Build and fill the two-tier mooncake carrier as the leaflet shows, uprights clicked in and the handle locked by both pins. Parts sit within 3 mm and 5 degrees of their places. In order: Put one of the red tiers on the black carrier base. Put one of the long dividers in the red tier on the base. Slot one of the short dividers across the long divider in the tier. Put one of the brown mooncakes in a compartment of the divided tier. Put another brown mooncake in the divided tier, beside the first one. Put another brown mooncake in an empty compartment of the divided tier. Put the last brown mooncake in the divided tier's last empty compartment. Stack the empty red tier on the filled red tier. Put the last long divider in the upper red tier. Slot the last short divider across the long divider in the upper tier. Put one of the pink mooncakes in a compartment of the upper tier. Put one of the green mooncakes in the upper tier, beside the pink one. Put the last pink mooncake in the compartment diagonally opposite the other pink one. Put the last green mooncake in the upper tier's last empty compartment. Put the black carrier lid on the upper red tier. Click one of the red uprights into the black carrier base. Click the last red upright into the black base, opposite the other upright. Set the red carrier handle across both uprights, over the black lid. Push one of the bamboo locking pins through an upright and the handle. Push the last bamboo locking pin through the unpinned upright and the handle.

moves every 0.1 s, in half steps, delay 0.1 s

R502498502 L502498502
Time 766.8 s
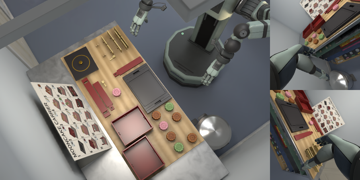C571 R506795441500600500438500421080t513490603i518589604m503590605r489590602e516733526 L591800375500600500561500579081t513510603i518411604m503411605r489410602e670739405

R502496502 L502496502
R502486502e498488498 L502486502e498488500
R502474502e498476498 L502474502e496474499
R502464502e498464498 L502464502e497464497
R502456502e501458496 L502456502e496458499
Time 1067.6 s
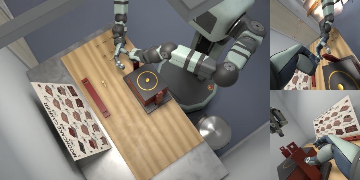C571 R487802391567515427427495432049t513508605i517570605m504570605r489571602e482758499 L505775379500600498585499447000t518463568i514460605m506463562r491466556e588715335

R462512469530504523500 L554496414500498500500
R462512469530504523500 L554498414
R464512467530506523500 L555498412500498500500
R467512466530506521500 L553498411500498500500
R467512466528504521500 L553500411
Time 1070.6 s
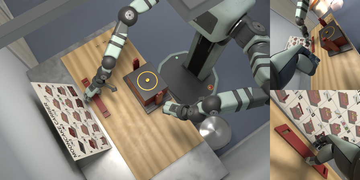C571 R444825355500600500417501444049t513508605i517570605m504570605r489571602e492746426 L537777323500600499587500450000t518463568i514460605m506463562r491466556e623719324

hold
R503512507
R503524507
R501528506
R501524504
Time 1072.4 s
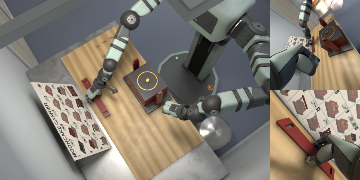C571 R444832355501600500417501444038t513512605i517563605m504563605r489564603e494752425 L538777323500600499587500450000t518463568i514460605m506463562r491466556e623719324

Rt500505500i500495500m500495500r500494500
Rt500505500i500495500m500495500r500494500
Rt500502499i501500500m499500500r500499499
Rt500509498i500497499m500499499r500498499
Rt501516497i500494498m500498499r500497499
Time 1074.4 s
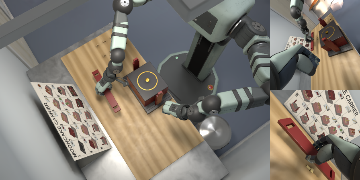C571 R465811359506600503417507444031t513515604i517559605m503559605r490558602e487733434 L537777323500600499587500450000t518463568i514460605m506463562r491466556e623720324

R579432515504502493500t499518496m501495499
R580434516504502493500
R581432514505500495500e523442489
R583434514505500495500e536422487
R585434515504500493500e543414489
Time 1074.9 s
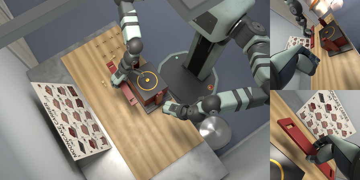C571 R486793363511599507417513445031t513515604i517559605m504559605r490558602e491717433 L537777323500600499587500450000t518463568i514460605m506463562r491466556e623720324

R583436514504500493500e551416493
R582436516505500495500e557420494
R584442517505500495500e556430496
R582452516503500495500e550446497
R559488513503500495500e528478492
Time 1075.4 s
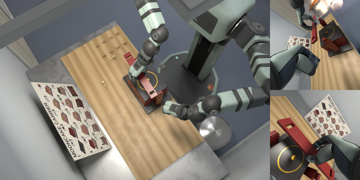C571 R509777367515598511418519446031t513515604i517559605m504559605r490558602e505697433 L538777323499600499587500450000t518463568i514460605m506463562r491466556e623720324

R533518509
R511520505
R502508502500500498500
hold
hold
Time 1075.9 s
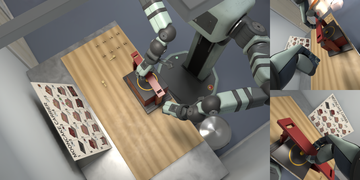C571 R513780367518598512418521446031t513515604i517559605m504559605r490558602e506697431 L537777323500600499587500450000t518463568i514460605m506463562r491466556e623720324

hold
hold
hold
R497498503
hold
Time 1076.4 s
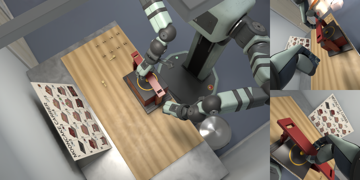C571 R513780367517598512418521446031t513515604i517559605m504559605r490558602e506697431 L537777323500600499587500451000t518463568i514460605m506463562r491466556e623720324

hold
hold
R500508502498496502500
R498518502498492502500
R498520502498494500500
R498514502
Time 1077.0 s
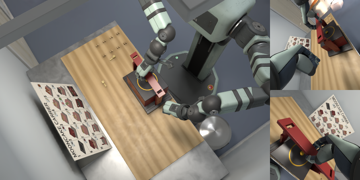C571 R513782367517598511420520443031t513515604i517559605m504559605r490558602e505698431 L538777323500600499587500451000t518463568i514460605m506463562r491466556e623720324

R499508504
R501504504
R506502508
R508500508500500502500
R508500508494500509500
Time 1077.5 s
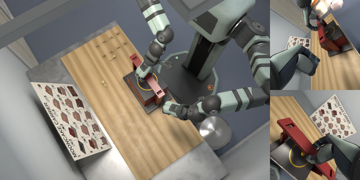C571 R513785368517598511420520443031t513515604i517559605m504559605r490558602e505699430 L537777323500600499587500450000t518463568i514460605m506463562r491466556e623720324

R506500508491500514500
R506500508488500518500
R505502505488500518500
R503504505491500514500t499517497i501489498m500494498r500498500
R501504504493500511500
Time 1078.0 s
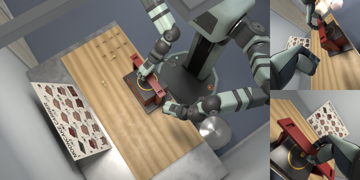C571 R514785368503600502419504442031t513515604i517559605m504559605r490558602e509697428 L538777323500600499587500450000t518463568i514460605m506463562r491466556e623720324

hold
R499500504498500502500
hold
hold
R502506502
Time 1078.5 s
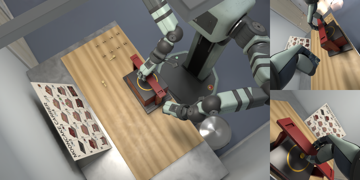C571 R514786368499600499419499442031t513515605i518558606m504559605r490558602e510697427 L537777323500600499587500451000t518463568i514460605m506463562r491466556e623720324

R502512502502500500500
R501518504
R501518504
R501514504
R500508502
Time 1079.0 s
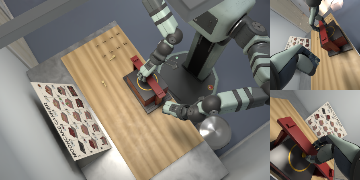C571 R514790368499600500419500442031t513515605i518558606m504559605r490558603e510700425 L537777323500600499587500450000t518463568i514460605m506463562r491466556e623720324

R501504504
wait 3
Rt499509499i499495499m500497499
Rt500499500i500499500m500499500r500499500
Ri500501500m500501500r500501500
hold
Rt499500500i500501500m500501500r500502500
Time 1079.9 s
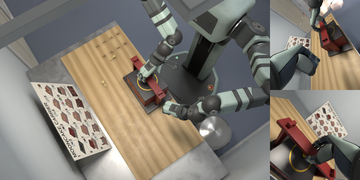C571 R514791368499600500419500442035t513513605i518561606m504560605r490560603e510700425 L537777323500600499587500450000t518463568i514460605m506463562r491466556e623720324

R500500502t500499500i500501500m500501500r500502500
R500500502t500495500i500505500m500506500r500505500
Rt500494500i500510500m500509500r500510500
Rm500509500r500510500
Rt500498500
hold
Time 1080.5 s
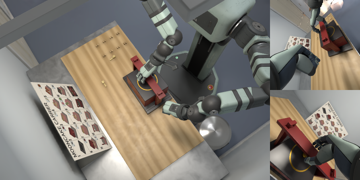C571 R514791368499600500419500442050t513507605i518570606m503570605r490571603e510700425 L537777323500600499587500451000t518463568i514460605m506463562r491466556e623720324

Rt500501500
R501490504
R501476504
R495464505
R487460505
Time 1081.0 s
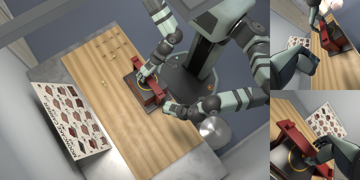C571 R513786368499600500419499442050t513508605i518571606m503571605r490572603e510698427 L538777323500600499587500450000t518463568i514460605m506463562r491466556e623720324

R482466506
R480474508e485496519
R484484507
hold
hold
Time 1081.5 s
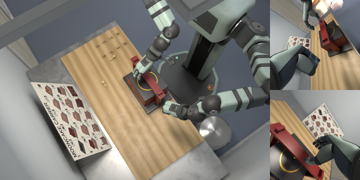C571 R509781369499600500419500442050t513508605i518571606m503571605r490572603e508695432 L537777323500600499587500450000t518463568i514460605m506463562r491466556e623720324

hold
hold
R499498504
Rt500498500i499503500m500496499r500498499
Rt500492500i498509500m500484491r500486496
Rt500486499i496514499m501469473r501468480
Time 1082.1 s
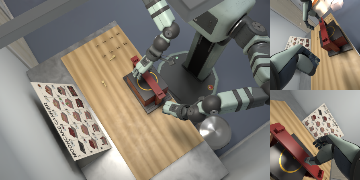C571 R509781369499600500419499442050t513507605i518572606m503568605r490570602e508695432 L537777323500600499587500451000t518463568i514460605m506463562r491466556e623720324

Rt500484499i496514498m501472466r502467465
Ri497509498m502485469r502479463
Rm501496483r501493476
hold
Rt500499500m500500497r500500495
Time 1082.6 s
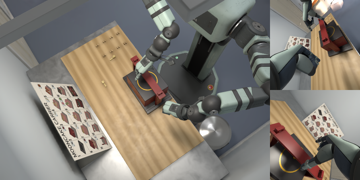C571 R509781369499600500419499442060t513490603i513588604m505537564r492533559e508695432 L537777323500600499587500450000t518463568i514460605m506463562r491466556e623720324

Rr500501496
Rt500504501i500496501
R488498506t500509501i500491501r500500499
R470496508t500511501i500489501
R448502513t500511500i500489500
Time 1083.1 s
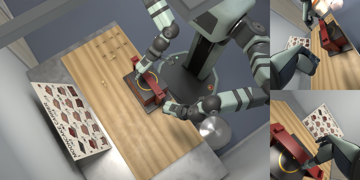C571 R508781369499600500419499442051t513496604i513581605m505537562r492534555e506695433 L538777323499600499587500450000t518463568i514460605m506463562r491466556e623720324

R428514519500502500500t500511500i500490500
R413526522t500511500i500490500
R407536520t500511500i500489500
R407544520t500511500i500489500
R411550521t500508500i500495500e450548530
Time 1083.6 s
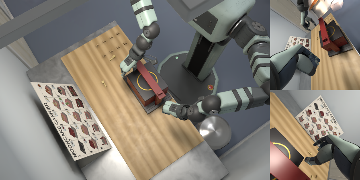C571 R486787373499600501418500443025t513513605i513565605m505537562r492534556e494702442 L537777323500600499587500451000t518463568i514460605m506463562r491466556e623720324

R416556520498500500500t500501500i500496500
R418560519t500502500
R422566519500502500500t500502499i500496499
R428572519t499500500i499500500
R437578515t500501500
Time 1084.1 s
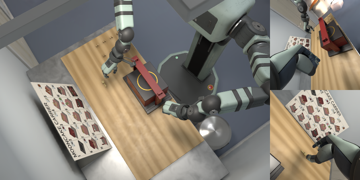C571 R464804377500600501418500443016t513519604i513558605m505537562r492534556e484716447 L537777323500600499587500451000t518463568i514460605m506463562r491466556e623720324

R446582513t500507499i500494499m500500499r500500499
R461574510498500500500t500501500i500499500m500500501r501500500
R476560507i500501500m500500501r500500501
R491536504r500500501
R500512502500500500500
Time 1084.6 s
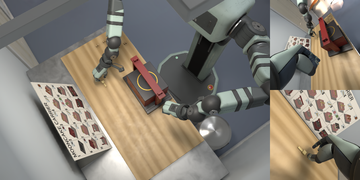C571 R452824379501600500418501443015t512520604i513558605m505537563r492534556e482728445 L537777323500600499587500450000t518463568i514460605m506463562r491466556e623720324

R502500502
hold
hold
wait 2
R502498500
hold
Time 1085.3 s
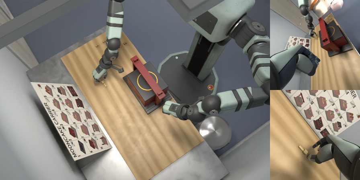C571 R452824379501600500418501443016t512519604i513559605m505537563r492534556e482728445 L537777323500600499587500450000t518463568i514460605m506463562r491466556e623720324

hold
R503514503500502500500
R503528503500504500500
R502530502
R500524502
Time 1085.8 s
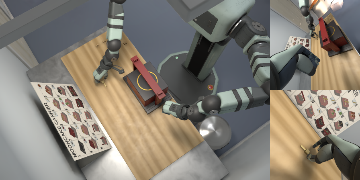C571 R453829379501600500417501445016t512519604i513559605m505537563r492534556e482731443 L537777323500600499587500450000t518463568i514460605m506463562r491466556e623720324

R502520502e498524498
R502512502
R501506504
hold
hold
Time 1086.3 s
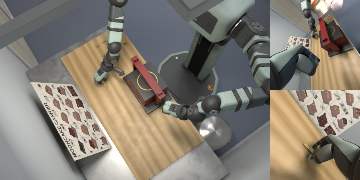C571 R453832379501600500417501445016t512519604i513559605m505537563r492534556e481735443 L537777323500600499587500450000t518463568i514460605m506463562r491466556e623720324

Rt500502500
Rt500505500i500496500
Rt500505500
Rt500505500
Rt500504500i500496500
Rt500504500i500496500
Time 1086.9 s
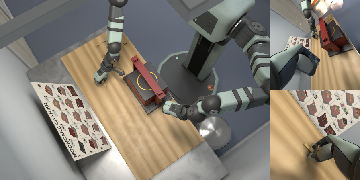C571 R453832379501600500417501445008t513526604i513555605m505537563r492534556e481735443 L537777323500600499587500451000t518463568i514460605m506463562r491466556e623720324

Rt500504500i500496500
Rt500504500i500496500
Rt500500499i500499500
Rt501504499i501496499m500500499r500500499
Rt501506498i501494498m500500497r500500497
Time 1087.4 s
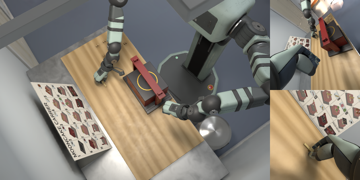C571 R453832379501600500417501445004t513528604i513552605m505537563r492534556e481734443 L537777323500600499587500450000t518463568i514460605m506463562r491466556e623720324

Ri501494498
Rt500506498m500500497r500500497
Rm500500497r500500498
Rr500500498
R502496502m500500497r500500498
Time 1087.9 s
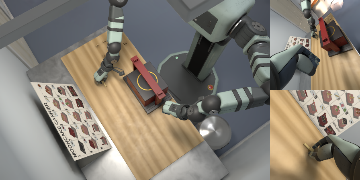C571 R453832379501600500417501445003t513529604i513551605m505537558r492534552e481735443 L537777323500600499587500450000t518463568i514460605m506463562r491466556e623720324

R502488502
R503478503
R516460510m500500499r500501499
R533442518
R545428527
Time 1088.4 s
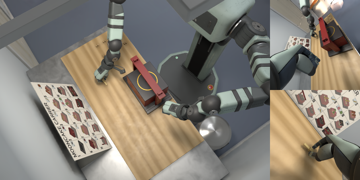C571 R456824381501600500417501445003t513529604i513551605m505537556r492535550e481728447 L537777323500600499587500450000t518463568i514460605m506463562r491466556e623720324

R556420533
R562418534
R562418532
R562420532
R562420534e519446527
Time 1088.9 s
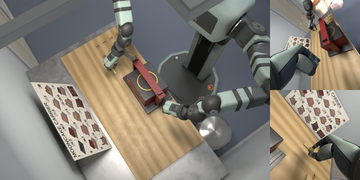C571 R474800390500600500417500445003t513529604i513551605m505537555r492535550e484710455 L537777323500600499587500450000t518463568i514460605m506463562r491466556e623720324

R566420535e523446528
R567422538e530444523
R569426538e534444522
R566436535
R549476527
